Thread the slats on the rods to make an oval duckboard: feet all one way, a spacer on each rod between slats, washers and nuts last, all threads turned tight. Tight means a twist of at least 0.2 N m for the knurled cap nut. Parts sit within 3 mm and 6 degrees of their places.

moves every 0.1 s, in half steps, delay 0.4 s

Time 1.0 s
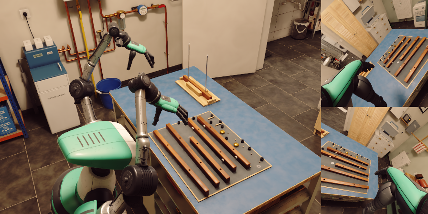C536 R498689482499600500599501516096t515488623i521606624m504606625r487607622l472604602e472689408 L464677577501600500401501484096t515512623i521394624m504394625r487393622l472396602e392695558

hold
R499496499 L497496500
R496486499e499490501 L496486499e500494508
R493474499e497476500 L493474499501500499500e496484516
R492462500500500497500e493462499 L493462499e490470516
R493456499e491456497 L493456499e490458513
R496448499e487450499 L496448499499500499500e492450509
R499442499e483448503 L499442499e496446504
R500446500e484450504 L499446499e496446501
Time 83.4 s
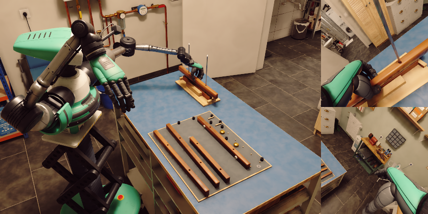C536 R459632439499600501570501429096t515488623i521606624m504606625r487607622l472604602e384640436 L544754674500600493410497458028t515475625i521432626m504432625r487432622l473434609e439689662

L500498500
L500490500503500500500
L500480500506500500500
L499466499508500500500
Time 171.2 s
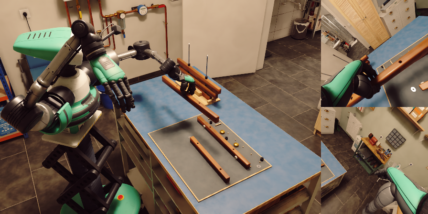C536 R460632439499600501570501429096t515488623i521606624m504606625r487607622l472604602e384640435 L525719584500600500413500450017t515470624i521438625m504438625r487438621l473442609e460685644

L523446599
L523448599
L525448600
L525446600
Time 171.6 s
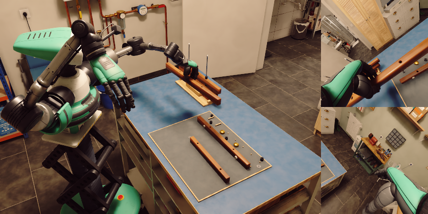C536 R460632439499600501570501429096t515488623i521606624m504606625r487607622l472604602e384640435 L530709605500600500413500450017t515470624i521438625m504438625r487438621l473442609e452683653

L525446600501502499500
Re500502500 L525450600e487486507
L523454602e493484504
L525462603500500500500
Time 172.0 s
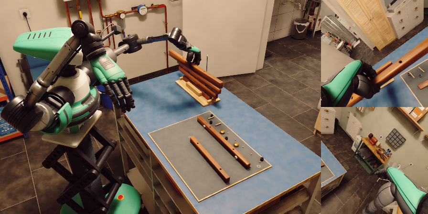C536 R460632439499600501570501429096t515488623i521606624m504606625r487607622l472604602e384640435 L535698626500600500413500450017t515470624i521438625m504438625r487438621l473442609e446681657

L526472604
L526482604500500500500
L526492602501500501500
L523498596501500501500
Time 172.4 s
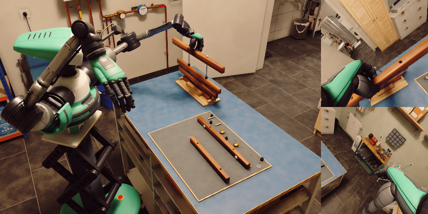C536 R460632439499600501570501429096t515488623i521606624m504606625r487607622l472604602e384640435 L540690647500600500413500451017t515470624i521438625m504438625r487438621l473442609e445679658

L519502572
L512500545500500500500
L506498520
L501498507
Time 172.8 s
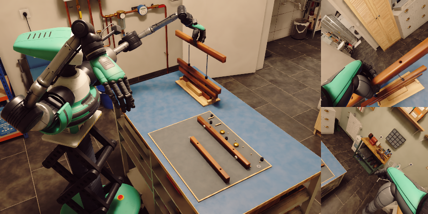C536 R460632439499600501570501429096t515488623i521606624m504606625r487607622l472604602e384640435 L545688668498600499412498452017t515470624i521438625m504438625r487438621l473442609e448677655

hold
hold
hold
hold
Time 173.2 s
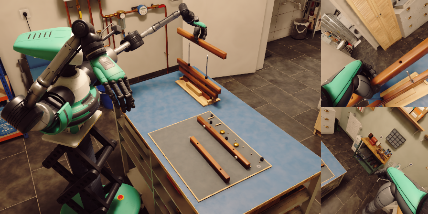C536 R460632439499600501570501429096t515488623i521606624m504606625r487607622l472604602e384640435 L546689675498600498412497452017t515470624i521438625m504438625r487438621l473442609e450676654

L497500497
L493506496501502499500
L490512493501506499500
L489516492
L490518493500504500500
L493518496
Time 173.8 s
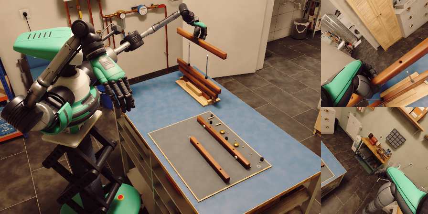C536 R460632439499600501570501429096t515488623i521606624m504606625r487607622l472604602e384640435 L546689675498600499412498452017t515470624i521438625m504438625r487438621l473442609e449677655

L497518497
L500516497
L500514500
L500510500
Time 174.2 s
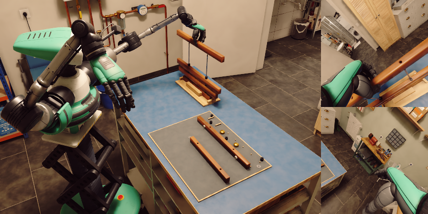C536 R460632439499600501570501429096t515488623i521606624m504606625r487607622l472604602e384640435 L544693673499600500411499455017t515470624i521438625m504438625r487438621l473442609e446679658

L499504499
hold
hold
hold
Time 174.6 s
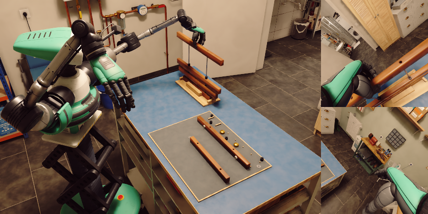C536 R460632439499600501570501429096t515488623i521606624m504606625r487607622l472604602e384640435 L544697673499600500411499455017t515470624i521438625m504438625r487438621l473442609e445680658

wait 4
L499510499
L499528499
L499556499
L499578499497500500500
L499592499
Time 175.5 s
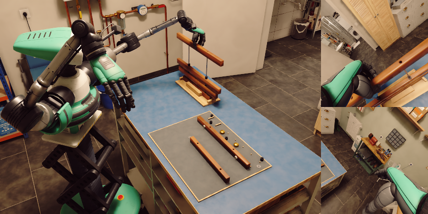C536 R460632439499600501570501429096t515488623i521606624m504606625r487607622l472604602e384640435 L544697673499600500411499455017t515470624i521438625m504438625r487438621l473442609e444680659

L499594499t499484495i500509497m501506497
L499584499
L500572497499502499500
L500550497
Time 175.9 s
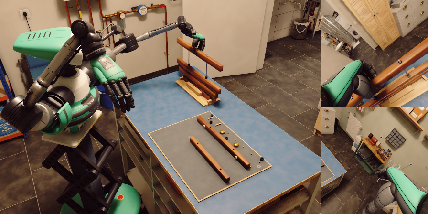C536 R459632439499600501570501429096t515488623i521606624m504606625r487607622l472604602e384640435 L544710673499600499411499455017t515470624i521438625m504438625r487438621l473442609e440683662

L499530499
L499510499
L499502499
L500498497
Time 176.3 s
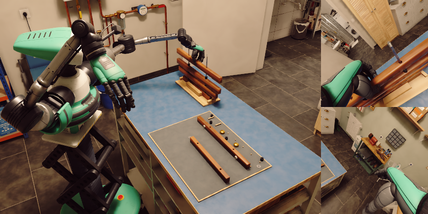C536 R460632439499600501570501429096t515488623i521606624m504606625r487607622l472604602e384640435 L544727674499600499411499455017t515470624i521438625m505438625r487438621l473442609e437685663

hold
Lt500488497i500507498m500504498r500501500
Lt500496499i500502499m500502499
L500498497t500501500i500499500m500499500r500499500
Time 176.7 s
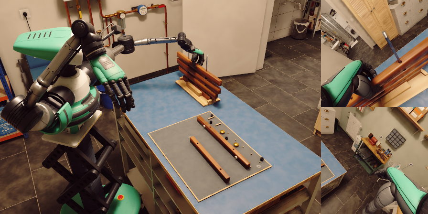C536 R459632439499600501570501429096t515488623i521606624m504606625r487607622l472604602e384640435 L544730674500600499411499455017t515470624i521438625m505438625r487438621l473442609e437686663

Lt500501500i500499500r500498500l500498500
Lt500501500i500498500m500498500r500497500l500497500
Lt500502500i500498500m500498500r500497500l500496500
Lt500505500i500494500m500493500r500493500l500493500
Lt501506500i500493500m500493500r500492500l499487500
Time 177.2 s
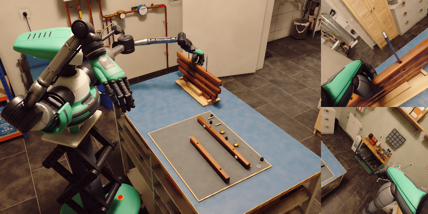C536 R460632439499600501570501429096t515488623i521606624m504606625r487607622l472604602e384640435 L544730673500600499411499455020t514472624i521436625m505437625r487438622l473442609e437686663

Lt501505500i500495500l500490500
Ll500493500
Ll500497500
hold
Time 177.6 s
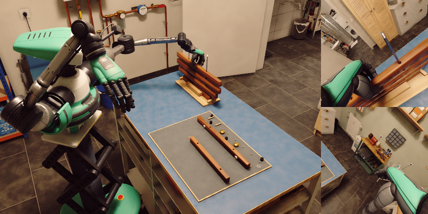C536 R459632439499600501570501429096t515488623i521606624m504606625r487607622l472604602e384640435 L544730673500600499411499455028t514475624i521432625m505432625r487432622l473435609e437686663

L500498500m499499500
L500492500
L500482500
L499468501503498500500
L500460500
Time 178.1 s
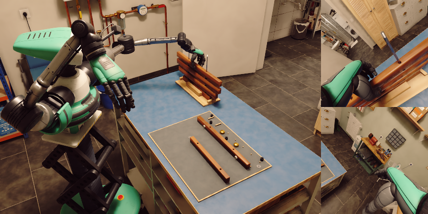C536 R459632439499600501570501429096t515488623i521606624m504606625r487607622l472604602e384640435 L544730673500600499411499455035t515479624i521428625m505428625r487427622l472425609e437686663

L500464500
L500476500
L500488500
hold
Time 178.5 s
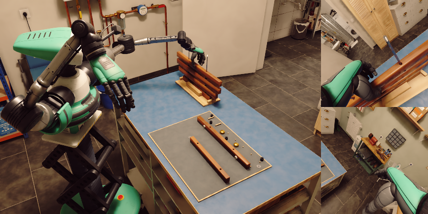C536 R460632439499600501570501429096t515488623i521606624m504606625r487607622l472604602e384640435 L544725674500600500411500455036t515479624i521428625m504427625r487427622l472425609e438685663

hold
hold
hold
hold
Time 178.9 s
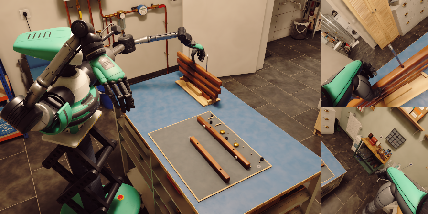C536 R459632439499600501570501429096t515488623i521606624m504606625r487607622l472604602e384640435 L544721673500600500411500455036t515479624i521428625m504427625r487427622l472425609e438685662

L499502501
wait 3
L500498500t500501501i500498501m500501500
Lt500508501i499490502m501508496r501505498l500501500
Lt500519501i497478501m501521479r501519487l503515496
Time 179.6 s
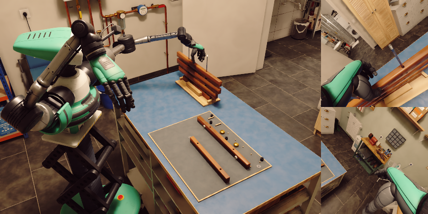C536 R459632439499600501570501429096t515488623i521606624m504606625r487607622l472604602e384640435 L544721674500600500411500455036t515479624i521428625m504427625r487427622l472425609e438685663

Lt500527499i495473498m502527461r502530467l507532480
Lt500525498i495477497m502518457r502526454l506533462
Lt500516497r502511461l506517458
L500500500m500501489r501502479l501503472
Lm500500497l500500490
Lr500500498l500500498
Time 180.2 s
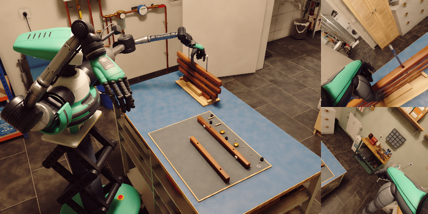C536 R459632439499600501570501429096t515488623i521606624m504606625r487607622l472604602e384640435 L544721674500600500411500455058t515501625i517403626m505454594r489454597l475453596e438685663

Ll500500498
Lr500500499l500500498
hold
hold
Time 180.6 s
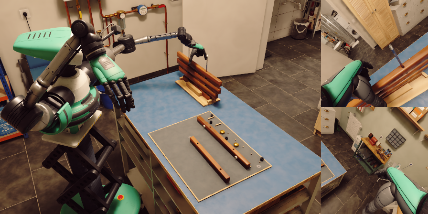C536 R459632439499600501570501429096t515488623i521606624m504606625r487607622l472604602e384640435 L544721674500600500411500455072t515512623i515395624m506456575r490460567l479461560e438685663

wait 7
L484492493t500492502i500509502
L467486482t500486502i500515502
L449482464499502499500t500484501i500517501
L443482447t500488500i500512500
L451494432494502497500t500490500i500512500
L468508421491504497500t500488500i500513500
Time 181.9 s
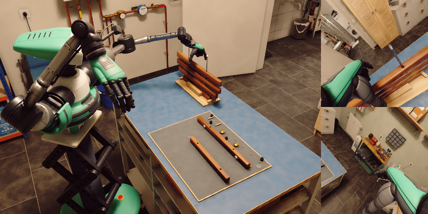C536 R460632439499600501570501429096t515488623i521606624m504606625r487607622l472604602e384640435 L542720673500600500411500455065t515508624i515400625m506456575r490460566l479461560e435684664

L491528412490506496500t500488500i500512500
L508544407489506497500t500490500i500512500
L518554402487506496500t500491500i500505500
L520554402487506496500t500491500i500505500
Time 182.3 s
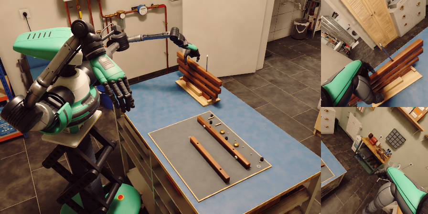C536 R459632439499600501570501429096t515488623i521606624m504606625r487607622l472604602e384640435 L532718661502600498410501456040t515492625i515418625m506456575r490460566l479461560e426682668

L522554401487508496500t500499499i500504499m500500499
L520554402487506496500t501494498i501512498m500500497r500499498l500499498
L522554401486506494500t500497500i499501500m500501500r500499500l500499500
L523556402486506494500t500494499i500502499m500501500r500500499l500500499
